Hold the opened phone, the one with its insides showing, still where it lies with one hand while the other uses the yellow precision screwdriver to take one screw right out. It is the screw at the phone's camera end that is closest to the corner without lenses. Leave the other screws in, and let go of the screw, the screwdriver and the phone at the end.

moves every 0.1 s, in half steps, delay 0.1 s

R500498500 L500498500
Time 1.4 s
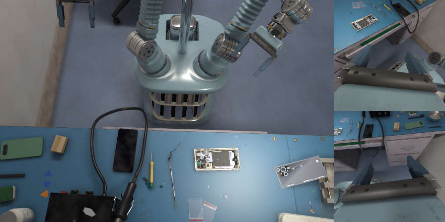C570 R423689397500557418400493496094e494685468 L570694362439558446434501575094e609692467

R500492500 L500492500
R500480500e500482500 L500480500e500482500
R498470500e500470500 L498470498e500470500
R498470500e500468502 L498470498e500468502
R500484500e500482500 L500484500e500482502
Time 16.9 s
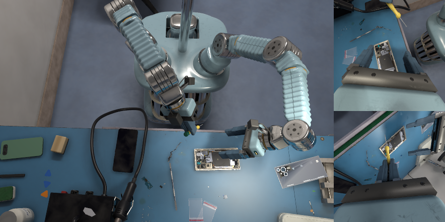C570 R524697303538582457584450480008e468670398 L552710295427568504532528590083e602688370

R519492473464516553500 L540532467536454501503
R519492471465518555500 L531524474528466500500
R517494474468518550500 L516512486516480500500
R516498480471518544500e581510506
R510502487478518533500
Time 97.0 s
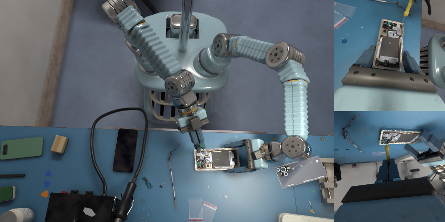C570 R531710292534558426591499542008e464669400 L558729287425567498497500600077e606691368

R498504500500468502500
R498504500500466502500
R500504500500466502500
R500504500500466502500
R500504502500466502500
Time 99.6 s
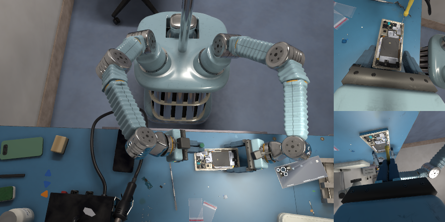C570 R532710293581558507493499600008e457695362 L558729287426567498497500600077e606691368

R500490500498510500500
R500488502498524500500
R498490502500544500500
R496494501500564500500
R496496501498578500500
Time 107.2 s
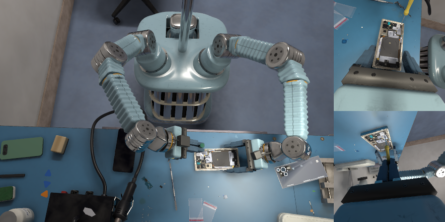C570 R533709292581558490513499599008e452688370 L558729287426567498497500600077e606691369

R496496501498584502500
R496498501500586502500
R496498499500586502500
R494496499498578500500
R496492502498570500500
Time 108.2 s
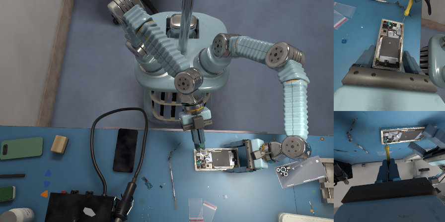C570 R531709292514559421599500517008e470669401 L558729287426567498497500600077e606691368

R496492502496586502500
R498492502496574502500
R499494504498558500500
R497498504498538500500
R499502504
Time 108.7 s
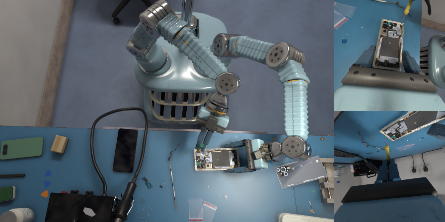C570 R530709292463558427589500455008e498674394 L558729287426567498497500600077e606691368

hold
R498500500
hold
hold
hold
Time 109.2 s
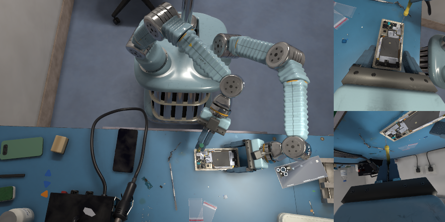C570 R530710292462558428588500453008e499675394 L558729287425567498497500600077e606691368

R498498502
R498500502
R498500502
R498502502
hold
R498504502
R498504500500494500500
R496504501500486500500
R496504501502476500500
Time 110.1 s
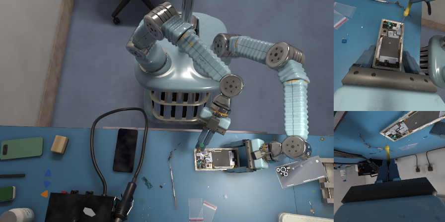C570 R531710292462557427589500454008e498675394 L558729287426567498497500600077e606691368

R496504501502470500500
R498504500502468500500
R498504500502466502500
R498504500502466502500
R498504500502466500500
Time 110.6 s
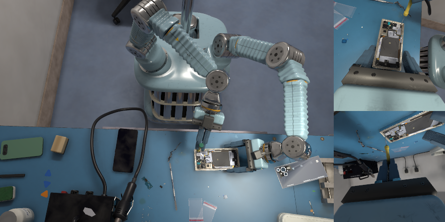C570 R531710292484557419598500481008e485670399 L558729287425567498497500600077e606691368

R498504500502466500500
R498504500500466502500
R498504500502466502500
R498504500502466502500
R498504500502466502500
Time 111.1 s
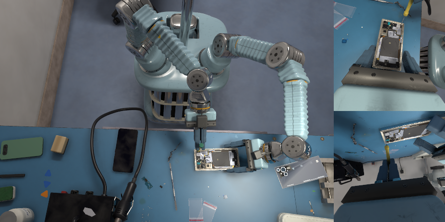C570 R531710292506557418600499507008e475669401 L558729287425567498497500600077e606691368

R498504502500466502500
R498504502500466502500
R498506502500468502500
R498504500502468502500
R500504500502466502500
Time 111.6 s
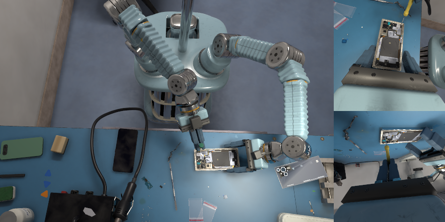C570 R531710292530557423593499536008e466669401 L558729287425567498497500600077e606691368

R500504500502466504500
R500504502500466502500
R498504502500466502500
R498504502500466502500
R500504500500466502500
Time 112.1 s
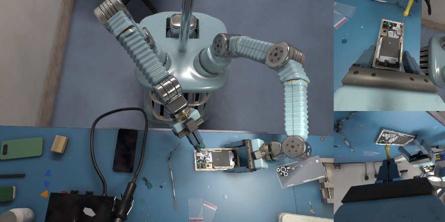C570 R532710292551557435579499561008e458672397 L558729287425567498497500600077e606691368

R500504500500466502500
R500504502500464502500
R500504502500464502500
R500504502500466502500
R500504502500466502500
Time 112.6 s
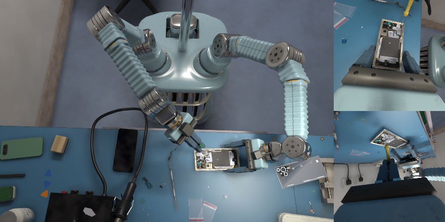C570 R532710292569558456555499584008e451677387 L558729287426567498497500600077e606691368

R498504502498466500500
R498504502498466500500
R498504502500466500500
R500504500500466502500
R500504500500466502500
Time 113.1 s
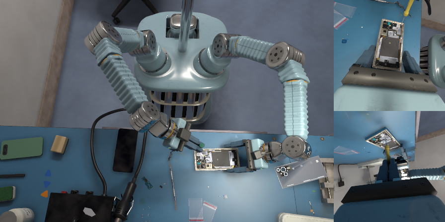C570 R532710293578557475531499595008e449683378 L558729287426567498497500600077e606691368

R500504502498466502500
R500504502498466500500
R500504502498466500500
R500504502500472500500
R500504502498480500500
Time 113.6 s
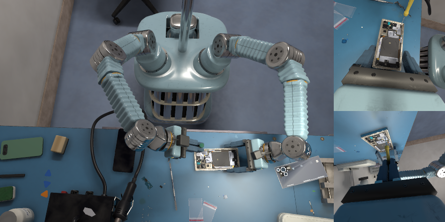C570 R532710293582557499502499600008e453692366 L558729287426567498497500600077e606691368

R500504502498490500500
hold
hold
R500498500
R500492500500502502500
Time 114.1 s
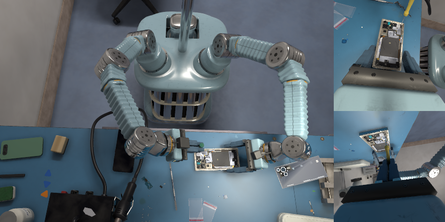C570 R532710293582557506493499600008e456695362 L558729287426567498497500600077e606691368

R500490500500514500500
R500490502498532500500
R498492500498554500500
R498494500500572500500
R498496500500582502500
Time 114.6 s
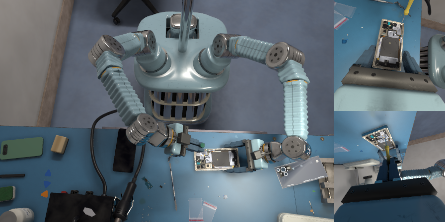C570 R532709292580558484520499598008e451688371 L558729287426567498497500600077e606691368

R496498501498586502500
R494498501498586502500
R494496501498578500500
R498492500498572500500
R498492500498568500500
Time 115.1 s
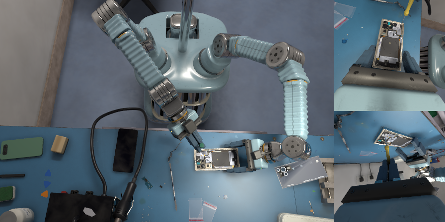C570 R532709292546559433582500557008e459671397 L558729287426567498497500600077e606691368

R498494500500570500500
R496496501498578500500
R496492499496584502500
R496490501496586502500
R496492501496584502500
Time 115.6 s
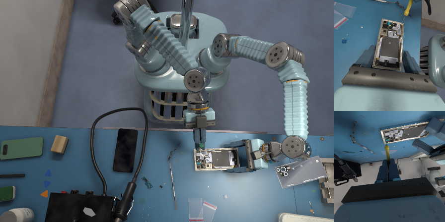C570 R531709292502558419600500502008e475669400 L558729287426567498497500600077e606691368

R497494504498574502500
R499494504498560502500
R499496504498538500500
R498502502
R496502502
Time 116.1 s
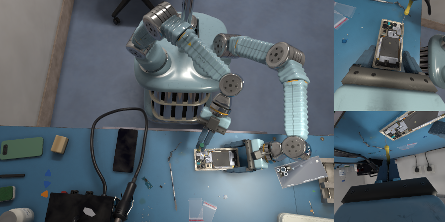C570 R530709292462557428588500453008e499675394 L558729287425567498497500600077e606691368

hold
hold
R498500502
R498502502
hold
R498500502
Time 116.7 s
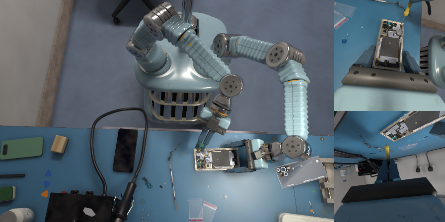C570 R530710292462557427589500453008e498675394 L558729287425567498497500600077e606691368

R498502500
R498504500
R498504500500494500500
R498504500500486500500
R496504501500476500500
R496504501502470500500
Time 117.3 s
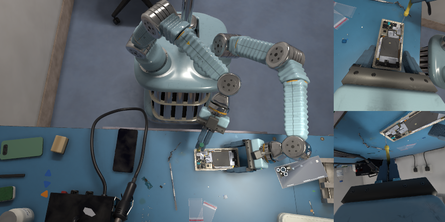C570 R531710292466556425591500459008e497674395 L558729287425567498497500600077e606691368

R498504500502468500500
R498504500502466502500
R498504500502466502500
R498504500502466500500
R498504500502466500500
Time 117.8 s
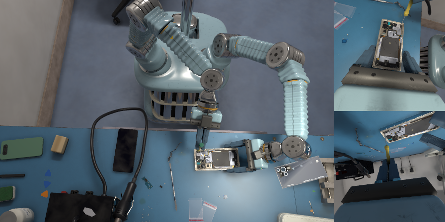C570 R531710292489557418599500487008e484670399 L558729287425567498497500600077e606691368

R498504500500466502500
R498504500502466502500
R498506500502466502500
R498506500502466502500
R500506500502466502500
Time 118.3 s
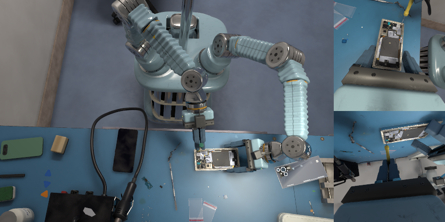C570 R531710292514557419599499516008e473669401 L558729287425567498497500600077e606691368

R500506500502466502500
R500506500500466502500
R500506502500466502500
R498506500502466502500
R498506500502466502500
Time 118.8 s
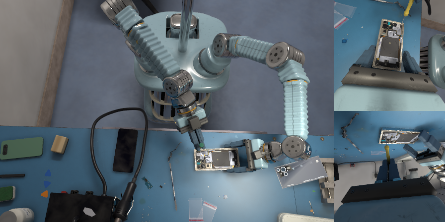C570 R531710292537557426590500544008e464669401 L558729287426567498497500600077e606691368

R500506500502466502500
R500506500500466502500
R500506500500466502500
R500504500500466502500
R500504500500466502500
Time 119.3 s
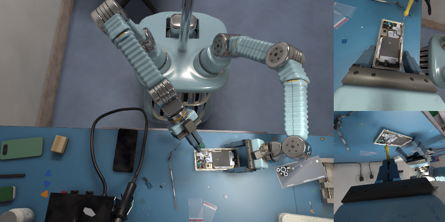C570 R532710292556557440573499568008e456672395 L558729287426567498497500600077e606691368

R500504502500466502500
R500504502500466500500
R500504502500466500500
R500504502500466500500
R500504502498466502500
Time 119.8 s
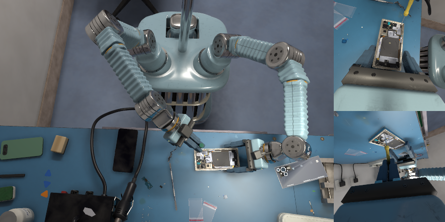C570 R532710292571557459550499587008e451678387 L558729287426567498497500600077e606691368

R500504502498466500500
R500504502500466500500
R500504500500466500500
R502504502500466502500
R502504502500466500500
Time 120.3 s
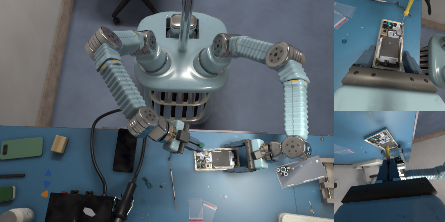C570 R532710293580557482523499597008e449685376 L558729287426567498497500600077e606691368

R502504502498466500500
R500504502498466500500
R500504502500472500500
R500504502500480500500
R500504502498488500500
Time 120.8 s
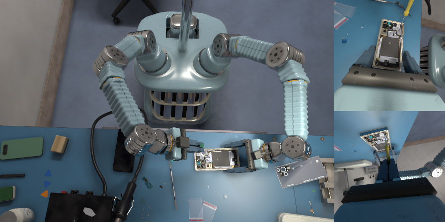C570 R532710293582557504496499600008e454694364 L558729287426567498497500600077e606691368

hold
hold
R502498500
R502492500500504500500
R500490500500516500500
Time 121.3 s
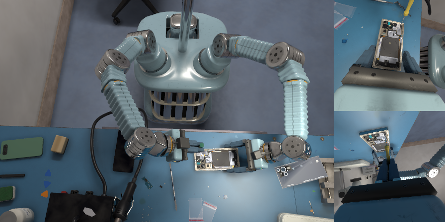C570 R532710293582557507493499600008e456696362 L558729287426567498497500600077e606691368

R498490502500532500500
R498492500498554500500
R498496498498572502500
R498496500498584502500
R496498501500588502500
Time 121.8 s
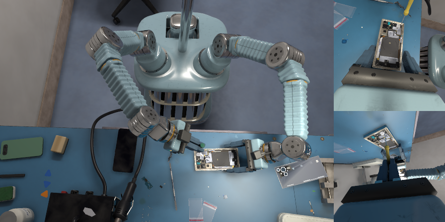C570 R533709292575558467541499591008e450681382 L558729287426567498497500600077e606691369

R494496501498584500500
R494494499498576500500
R496494501498570500500
R498494502500566500500
R498494502498568500500
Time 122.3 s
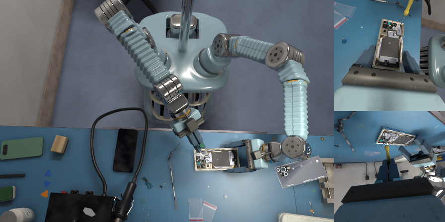C570 R532709292544558431585500553008e459671397 L558729287426567498497500600077e606691368

R496494499498576502500
R496494499498584502500
R496490501496586502500
R496490502496586502500
R496492502496576502500
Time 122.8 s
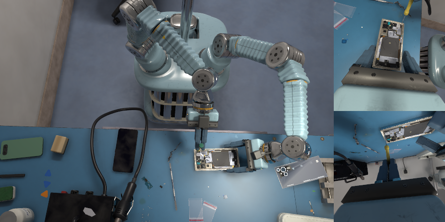C570 R531709292491558419599500489008e479669400 L558729287426567498497500600077e606691368

R498494502498560500500
R499498504498540500500
R499500504
R498502502
hold
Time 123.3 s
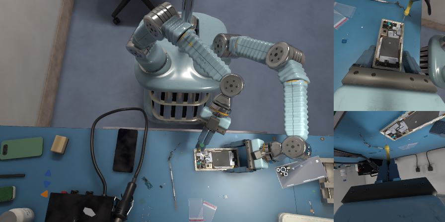C570 R530709292461557427588500453008e498675394 L558729287425567498497500600077e606691368

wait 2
R498500502
hold
R498500502
R498502502
hold
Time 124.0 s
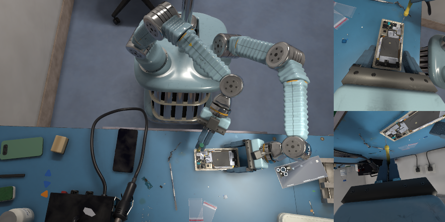C570 R530710292462557427589500454008e499675394 L558729287425567498497500600077e606691368

R498504500500500500500
R498504500500494500500
R498504500500486500500
R496504501502476500500
R496504501502470500500
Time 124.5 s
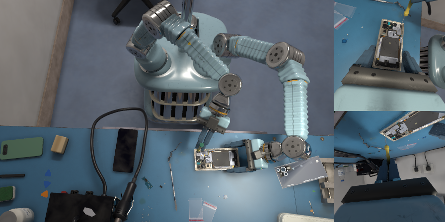C570 R531710292465556425590500457008e497674395 L558729287425567498497500600077e606691368

R498504500502468500500
R498504500502468502500
R498504500502466502500
R498504500502466500500
R498504500502466500500
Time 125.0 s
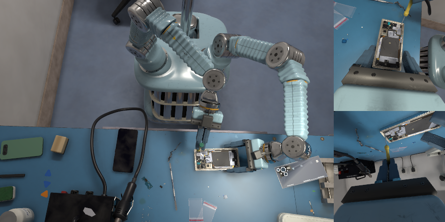C570 R531710292486556418599500484008e485670399 L558729287425567498497500600077e606691368

R498504500500466502500
R498506500502466502500
R498506500502466502500
R500506500502466502500
R500506500502466502500
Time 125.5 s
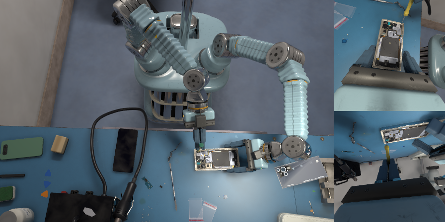C570 R531710292514556418599500516008e471669401 L558729287425567498497500600077e606691368

R500506500502466502500
R498506500500466500500
R498506500500466500500
R500506500502466502500
R500506500502466502500
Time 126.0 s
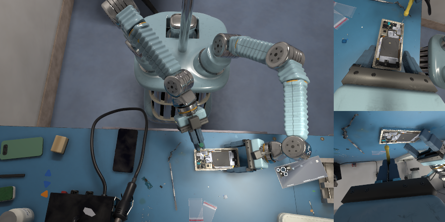C570 R531710292535556425591499542008e464669401 L558729287425567498497500600077e606691368

R500506500500466502500
R500506500500466502500
R500506500500466502500
R500506500500466502500
R500506502500466502500
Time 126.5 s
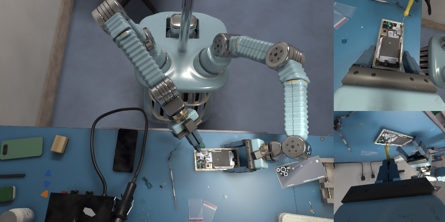C570 R532710292557557440573499568008e454673394 L558729287426567498497500600077e606691368

R500506502500466502500
R500506502500466502500
R500506500500466500500
R500506500500466500500
R500504502500466502500
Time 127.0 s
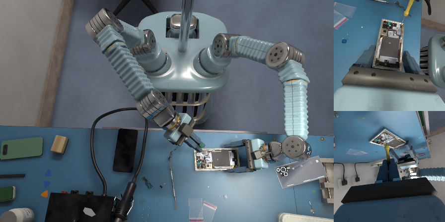C570 R532710292572557459550499587008e450679385 L558729287426567498497500600077e606691368

R502504502500466502500
R500504502500466500500
R500504502500464500500
R502504502500464500500
R502504502500466500500
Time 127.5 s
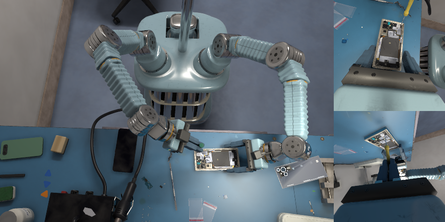C570 R532710293580557480526499597008e449685376 L558729287426567498497500600077e606691368

R502504502498466500500
R502504502498466500500
R502504502500472500500
R500504502500480500500
hold
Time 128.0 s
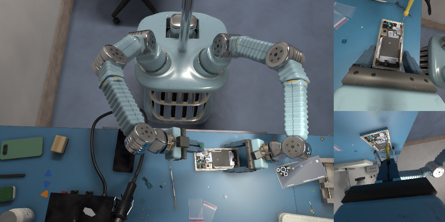C570 R532710293582557503497499600008e454694363 L558729287426567498497500600077e606691368

R500504502498496500500
hold
hold
R502498500
R502492500500502500500
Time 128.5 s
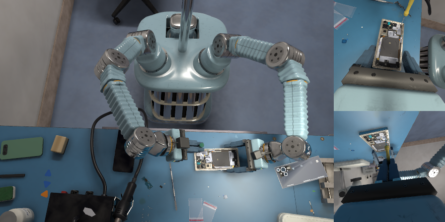C570 R532710293582557506493499600008e455696362 L558729287426567498497500600077e606691368

R500490500500516500500
R500490502500532500500
R498492502500554500500
R498496500498572500500
R496496499498584502500
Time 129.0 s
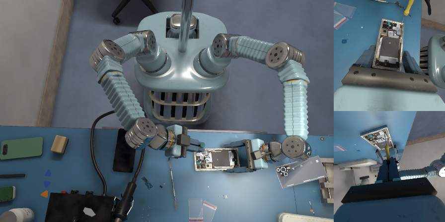C570 R533709293581557485520499598008e450685376 L558729287426567498497500600077e606691368

R494498499498586502500
R494498499498584502500
R494496501498576500500
R498492502498570500500
R496494502500566500500
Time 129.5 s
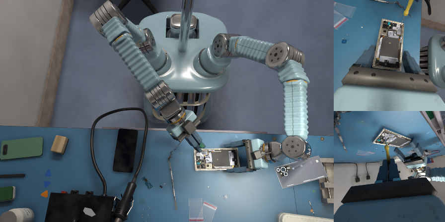C570 R532709292555558439575500567008e456673395 L558729287426567498497500600077e606691368

R498494500500568500500
R496494499498576502500
R496492499496584502500
R496490501496588502500
R496492501496586501500
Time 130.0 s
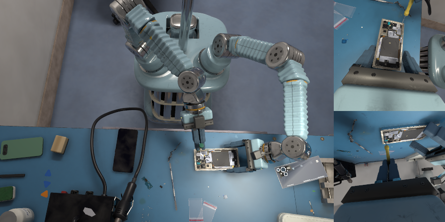C570 R531709292503558418600500504008e479669400 L558729287426567498497500600077e606691368

R496494502496576502500
R497494504498560502500
R499496504498540502500
R498500502
hold
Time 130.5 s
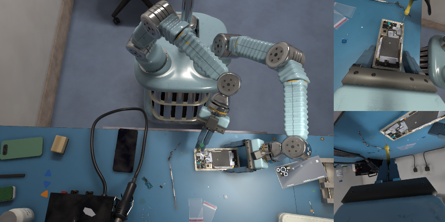C570 R530709292463557427590501455008e497674394 L558729287425567498497500600077e606691368

R498500502
hold
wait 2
R498498502
R498500502
hold
